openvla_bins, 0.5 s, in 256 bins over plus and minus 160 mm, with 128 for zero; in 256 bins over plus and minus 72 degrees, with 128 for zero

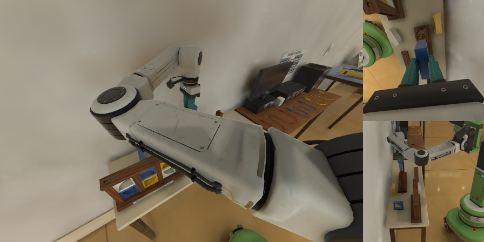R 35 -68 598, -1 76 65, -51 -56 65, 25. Base. Head -60 41. Camera 644, 0 -75 -66

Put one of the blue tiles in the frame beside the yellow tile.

129 132 132 128 128 128 0 128 128 128 128 128
